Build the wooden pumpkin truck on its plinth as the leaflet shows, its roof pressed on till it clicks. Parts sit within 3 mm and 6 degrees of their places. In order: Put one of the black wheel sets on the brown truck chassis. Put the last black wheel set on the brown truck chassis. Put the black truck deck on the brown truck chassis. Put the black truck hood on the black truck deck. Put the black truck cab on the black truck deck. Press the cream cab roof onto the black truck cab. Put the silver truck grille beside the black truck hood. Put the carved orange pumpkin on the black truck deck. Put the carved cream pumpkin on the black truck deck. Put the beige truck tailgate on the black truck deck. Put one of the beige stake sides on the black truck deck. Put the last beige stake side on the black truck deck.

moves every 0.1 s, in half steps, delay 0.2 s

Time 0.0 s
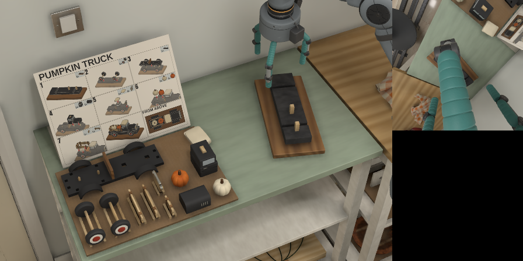C547 R546793579502600508402503483128e597719547

hold
B500503500
B502510500
B504520500
B505530500
B507540500
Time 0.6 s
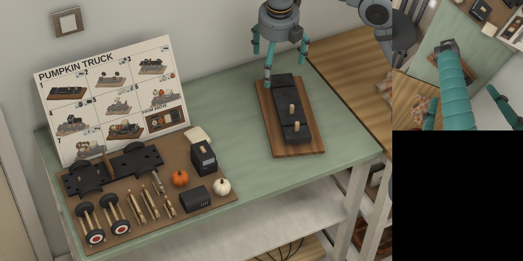C547 R544793578502600508401503483128e596719547

B508548500
B509554500
B510559500
B511564500
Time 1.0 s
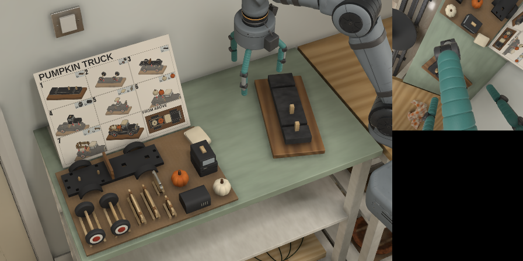C547 R527793570502600508402503483128e581719540

B512567500
B512568500
B511567500
B511565500
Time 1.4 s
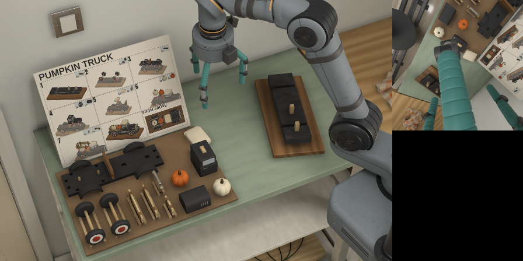C547 R501793559502600508402503483128e556719529

B511561500
B510556500
B508550500
B507542500
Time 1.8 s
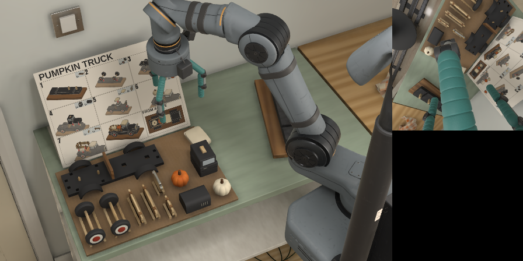C547 R478793549502600508402504483128e529719517

B506534500
B504524500
B502514500
hold
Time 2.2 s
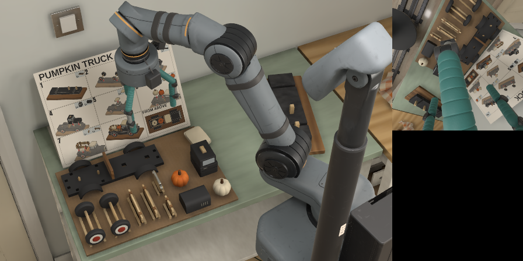C547 R459793540502600508402504483128e512719509

hold
hold
hold
hold
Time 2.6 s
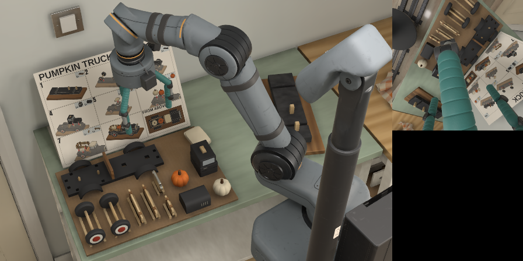C547 R457793539502600508402504483128e509719508

hold
hold
R499498499496510499460
R496498496489522497460
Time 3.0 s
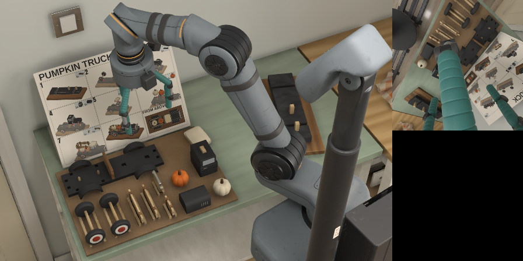C547 R457793539502600508402504483128e509719508

R490498493483534497460
R489498495477544495460
R487496493474550495460
R487496493473554496460
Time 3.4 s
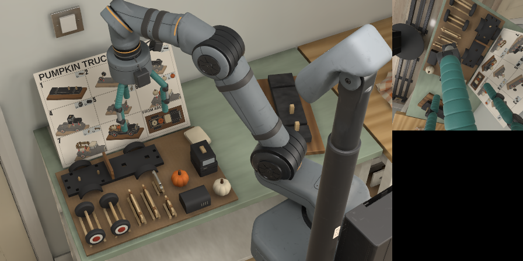C547 R456792538505600498400505502113e505721511

R487502490472556495460
R487510490472554495460
R483522492472554495466
R484534493473554493500
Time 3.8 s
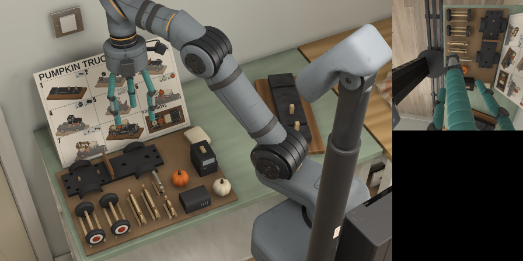C547 R454792537504598479407512535082e499729520

R484550493474554495500
R483566492473554496500
R483578492473556496500
R483586495474556495500
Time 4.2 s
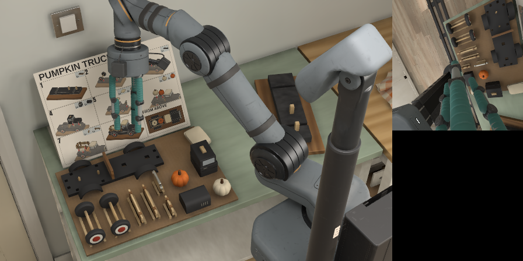C547 R450801535495590457432528568048e498734527

R483590495474554495500e500524514
R483590495474554495500
R483588492476556496500
R483584495476556496500
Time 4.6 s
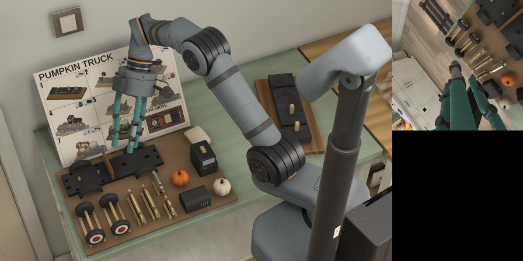C547 R446820533479581445465547581048e499738532

R484572496476554496500
R486558497477552495500
R486544497477550495500
R486536495477550495500
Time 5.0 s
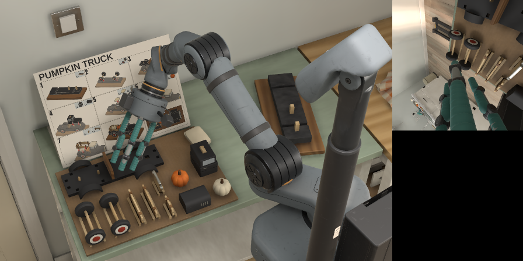C547 R442836532458570442501564577048e499746536

R486526497479548493500
R486520497480546495500
R486516497479546496500
R487514496479544496500
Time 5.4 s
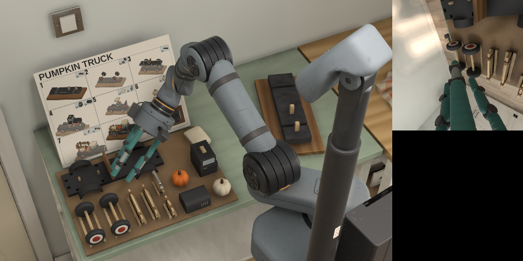C547 R439843531441563449529575559048e501749538

R487512499480544495500
R487514499480542495500
R486522495486530497500
R484528493491516497500
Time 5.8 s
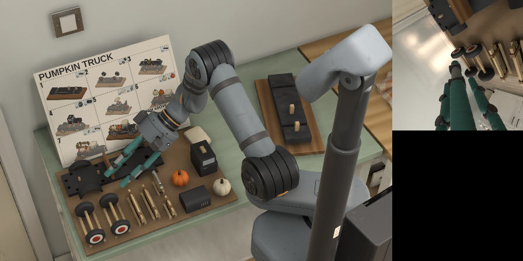C547 R437846531430559460546581537048e502750536

R489520497
R494506500500502500500
R500498500
hold
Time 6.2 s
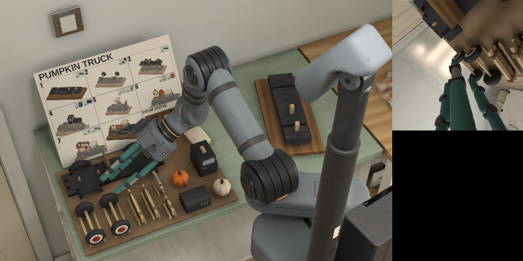C547 R434851530425557466552582523048e500754534

hold
hold
R496516496499500499484
R491530492
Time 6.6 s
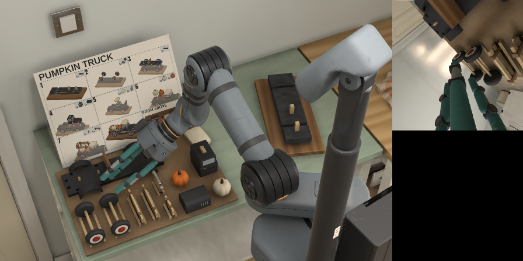C547 R434850530425557467552582523048e500754534

R486536492
R484536493
R487532493
R489528495
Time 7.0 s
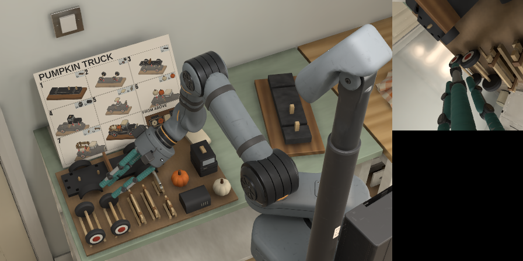C547 R432857528425557466553582523033e498758535

R494516497
hold
R501500501
R500500500
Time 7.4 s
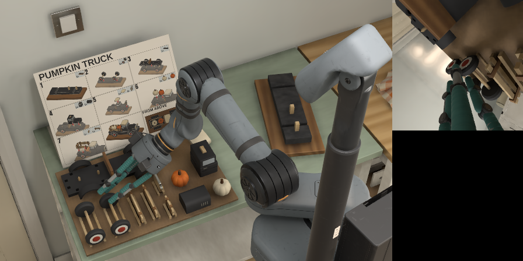C547 R430861527425557466553582523032e496763535

R500502500499500499475
R497504500
hold
R499502501501500499500
hold
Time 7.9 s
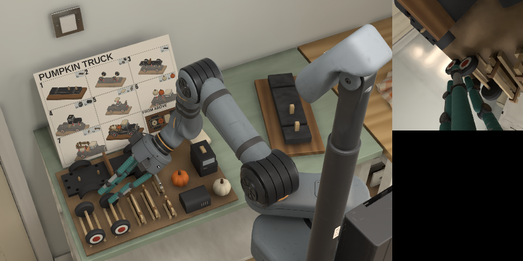C547 R430862527426558466553582522026e495764535

hold
R500498500
R500482500
R503462500500502500500
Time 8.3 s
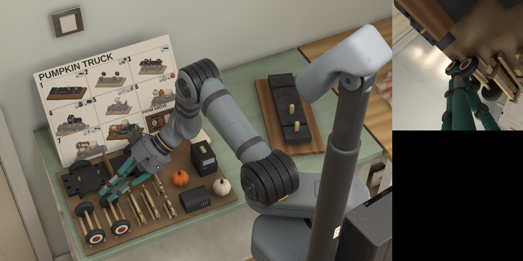C547 R429862527426558466554581523019e495763535

R517444505500506500500
R533432515500512500500
R550428529499518501500
R563434541499524501500
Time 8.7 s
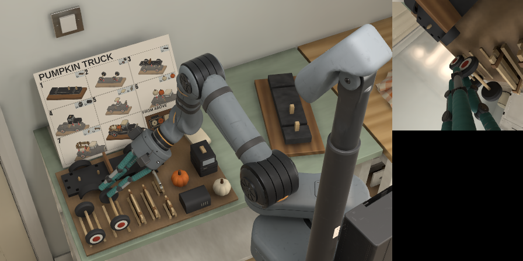C547 R431855528425559469554581522019e497756532

R574448555499528501500
R579464565497532500500
R582476574497534500500
R583482575500534500500
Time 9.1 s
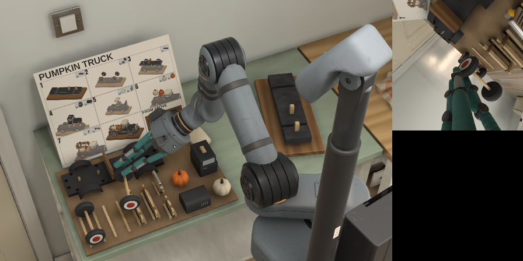C547 R444841536421558483557581512019e510742530

R583484575500534500500
R582488574500536500500
R583490575500536500500
R586492572500536500500
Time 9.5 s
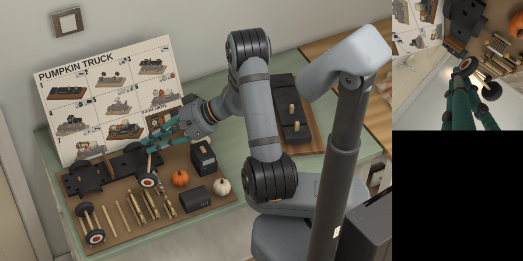C547 R461836552419558503558581497019e524737532

R589492569500536500500
R592492564501536499500
R594492558501536499500
R597492555500536500500
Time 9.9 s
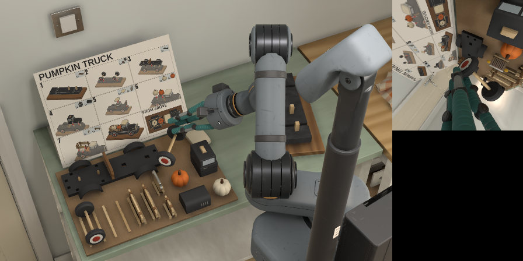C547 R480834568422558525555582482019e536735533

R600494552500536500500
R601494548500536500500
R603494541500536500500
R605494538500536500500
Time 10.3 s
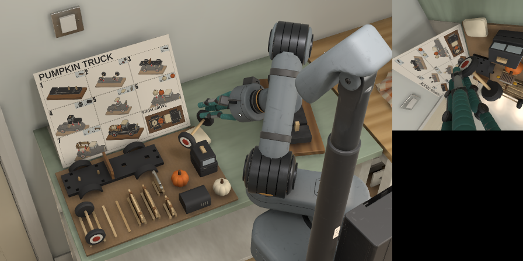C547 R498833578430557543549582470019e547733531

R605494535500536500500
R608494532499534499500
R608496527499534499500
R608498524500536500500
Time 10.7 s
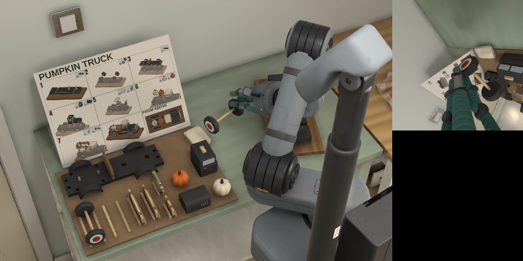C547 R520832587444557560539582458019e557732529

R608500524501536499500
R606502522501534499500
R606506519500534500500
R604512517500532500500
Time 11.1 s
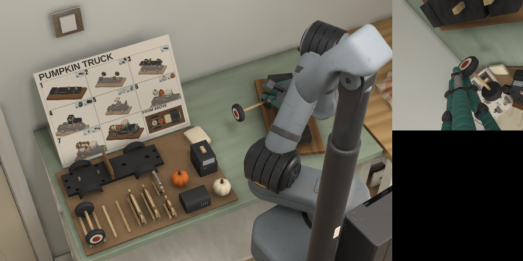C547 R546831594463557573526582449019e564731527

R595526511500530500500
R582540504500528500500
R561558495499522499500
R538570487499514499500e531562511
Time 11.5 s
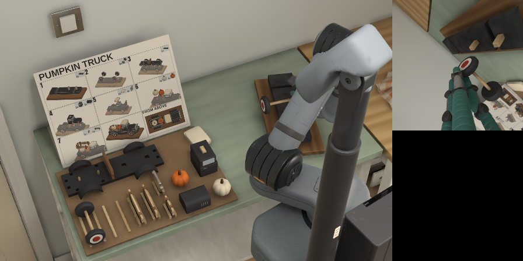C547 R568834597481557580513582444019e572735527

R520566488
R508550491500504500500
R503528497
hold
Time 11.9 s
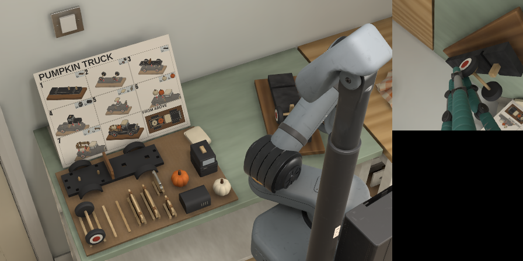C547 R578847596490557582507582443019e580747530

hold
R499500499
hold
hold
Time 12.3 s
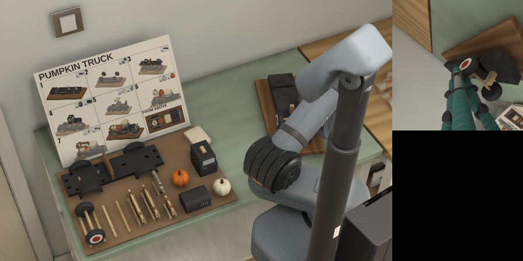C547 R578851596491557581506582443019e581750531

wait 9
R500504500
R500508497
R500510497499500499500
R499510496
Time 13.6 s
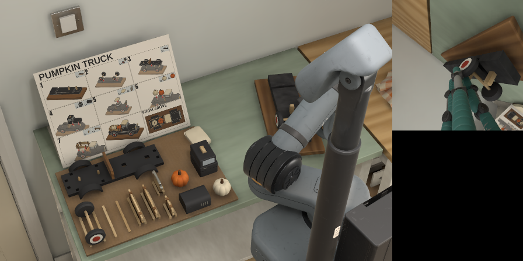C547 R578852595491557581506582443019e581750531

R499512496499500501500
R500512497
R501510499
R501512499
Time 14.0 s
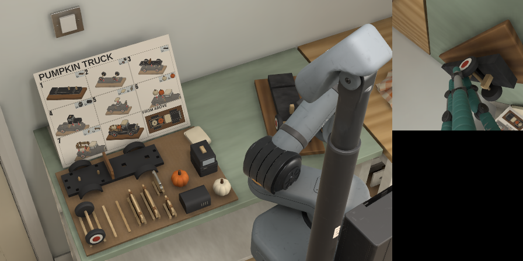C547 R578854595491558581507581442019e581752531

R500512500
R501510501
R500510500
R500512500
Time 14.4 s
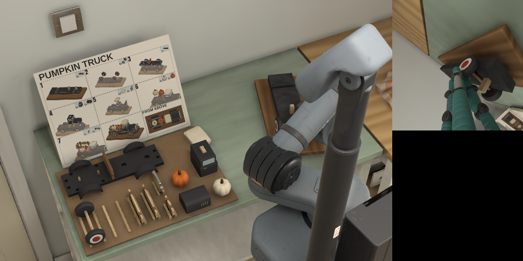C547 R578857594491558581506581442019e582754532

R500512500
R500512500
R500508500
hold
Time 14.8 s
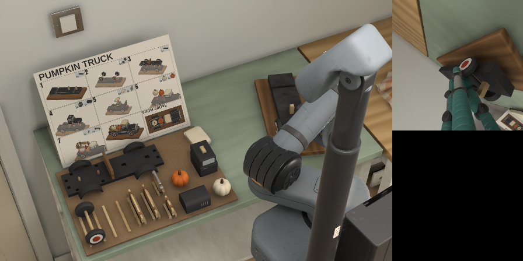C547 R578859595490558581506581442019e583757533

R500502500499500499500
hold
hold
hold
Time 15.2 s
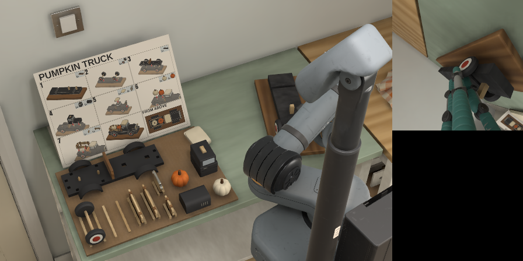C547 R578860595490558581506581442019e583758533

hold
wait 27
R500500500500500500513
R500496500
hold
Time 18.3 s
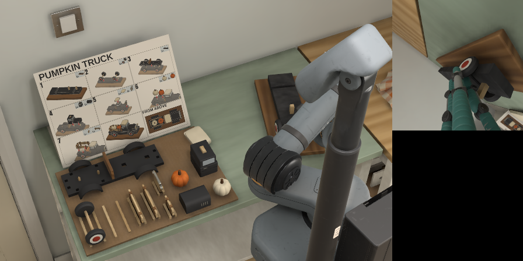C547 R578860595491558581506581442019e583757533

R500494497
R501482490
R501466484
R494448486500498500500
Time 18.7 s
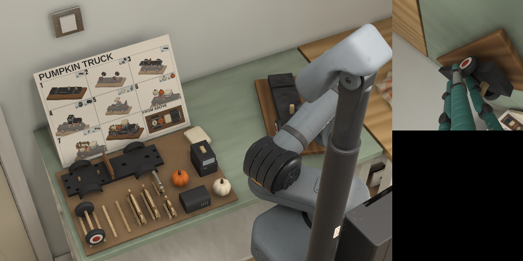C547 R578859594491558581506581442032e583757533

R480438492500494500500
R445448494500484500500
R409466493501474501500
R390480491501468501500
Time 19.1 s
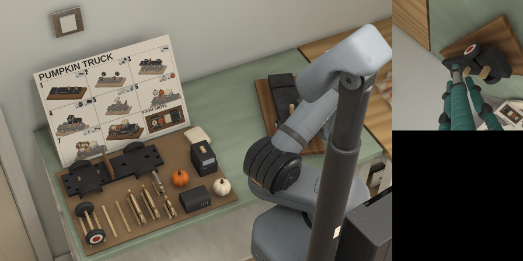C547 R575847591488558580508581442032e580747528

R388488489501466501500
R388492486501466501500
R388494486501466501500
R388494483501468501500
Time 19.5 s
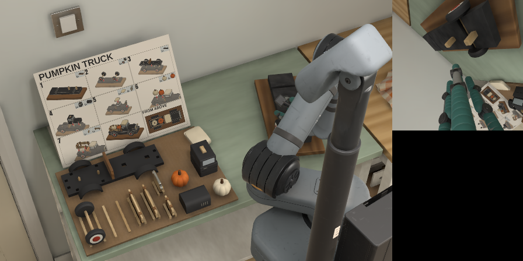C547 R552843589470558576521582446032e572741528

R388496483500468503500
R388496481500466503500
R389496479501466501500
R389498476501466501500
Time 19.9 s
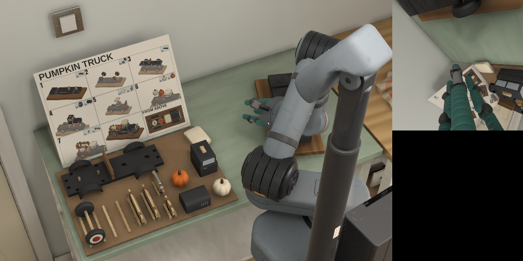C547 R528842585452557567532582453032e562741530

R391498472500466503500
R393498466500466503500
R396498464501466501500
R396498458501464501500
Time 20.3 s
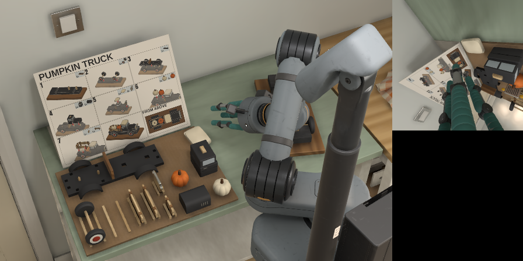C547 R504841580436557553542582462032e551741533

R397498454501464501500
R402500446501466501500
R404500441500466503500
R411500434500464503500
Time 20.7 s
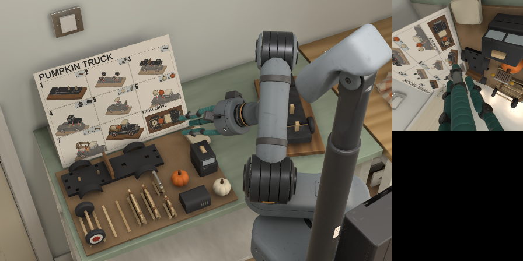C547 R485841572426556537549583473032e539741534

R415502429501464501500
R418504426501466501500
R420504422501466501500
R422504422500466503500
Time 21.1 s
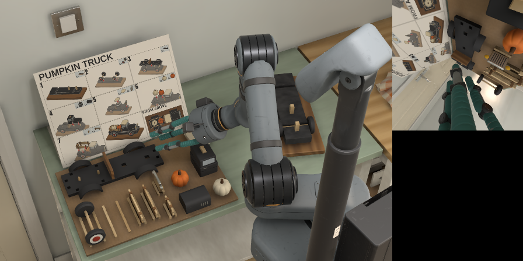C547 R465841558418555517554583487032e527743533

R422506428500466503500
R422508431501468501500
R423508433501468501500
R423510442501470501500
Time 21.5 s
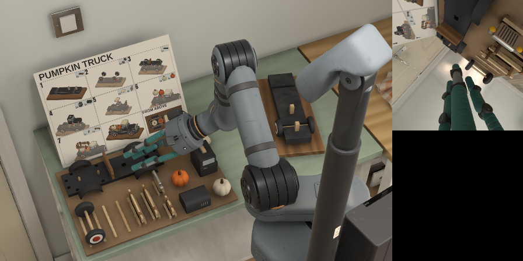C547 R446843540416554493554584503032e515745530

R423514450499470501500
R423518459499472501500
R426522467501476501500
R443526475501484501500
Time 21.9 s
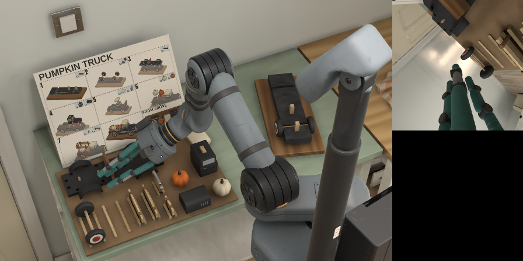C547 R429845527420554474551584516032e501750528

R464528485501492501500
R484518496
hold
hold
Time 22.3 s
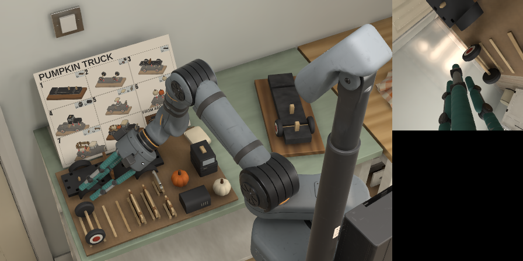C547 R419850522423553465549585522032e492758527

hold
R494514497
R486528495499500499500
R483534492
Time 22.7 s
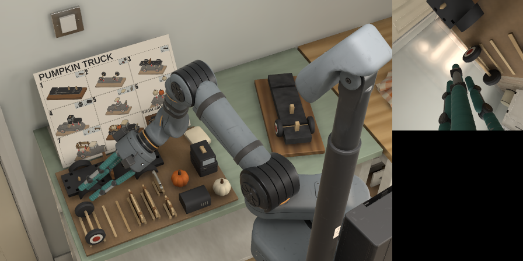C547 R418851523422553466549585522032e491758527

R483534495
R484532493
R487526493
R493516496
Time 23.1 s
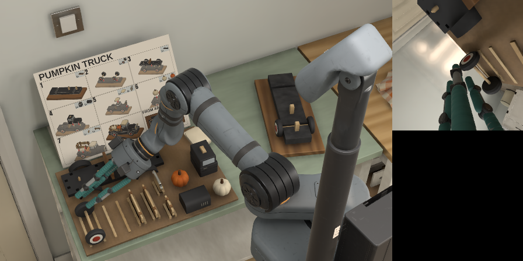C547 R415859521423553465549585521032e488765527

hold
hold
R500498500
R500500500500500500474
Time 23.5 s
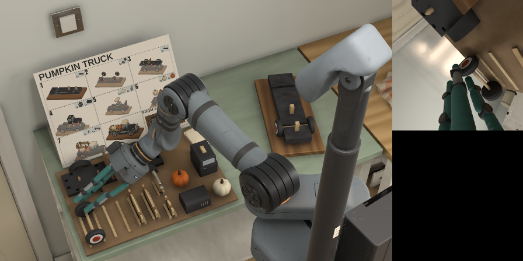C547 R414862520423553465549585521032e486768527

R497502500
R496504499
hold
hold
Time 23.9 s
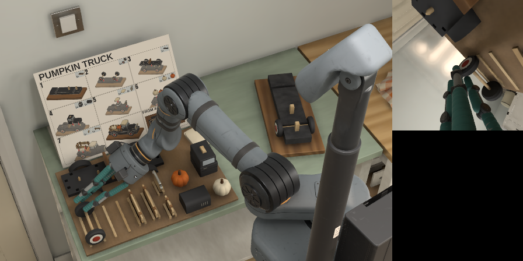C547 R413862520423553465549585521026e486768527

hold
R500498500
R500482500
R500462500
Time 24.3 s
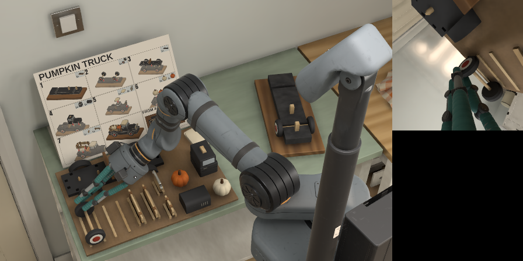C547 R413862520423553465549585521019e486769527

R507440504500502500500
R517428514500506500500
R543438536499514499500
R567458554499522499500
